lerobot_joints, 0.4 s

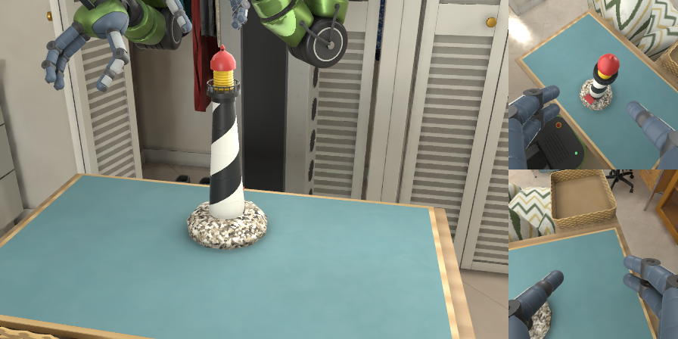R joints -7 -6 130 35 -78 88, 541 -111 273, 71 0 -70, 0 -100 0, 69, tips 0 -43 145, 12 42 146, -12 42 146. L joints -47 4 142 -31 -101 154, 414 64 353, 37 44 -82, 76 -65 0, 77, tips 0 47 145, 12 -47 147, -12 -46 146. Torso joints 674. Base. Camera 1209 408 499, -85 -29 -43, -32 95 0
{"right_j1.pos": -7.5, "right_j2.pos": -5.6, "right_j3.pos": 130.5, "right_j4.pos": 35.4, "right_j5.pos": -78.3, "right_j6.pos": 88.3, "right_grip.pos": 54, "right_thumb_x.pos": 0.0, "right_thumb_y.pos": -43.4, "right_thumb_z.pos": 145.0, "right_index_x.pos": 11.5, "right_index_y.pos": 42.4, "right_index_z.pos": 146.4, "right_middle_x.pos": -11.5, "right_middle_y.pos": 42.2, "right_middle_z.pos": 146.1, "left_j1.pos": -46.9, "left_j2.pos": 4.1, "left_j3.pos": 142.4, "left_j4.pos": -31.3, "left_j5.pos": -101.3, "left_j6.pos": 153.9, "left_grip.pos": 61, "left_thumb_x.pos": 0.0, "left_thumb_y.pos": 47.5, "left_thumb_z.pos": 145.3, "left_index_x.pos": 11.5, "left_index_y.pos": -46.6, "left_index_z.pos": 146.8, "left_middle_x.pos": -11.5, "left_middle_y.pos": -46.4, "left_middle_z.pos": 146.2, "t1.pos": 674.2, "forward.pos": 0.0, "left.pos": 0.0, "turn_left.pos": 0.0}

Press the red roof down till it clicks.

{"done": true}
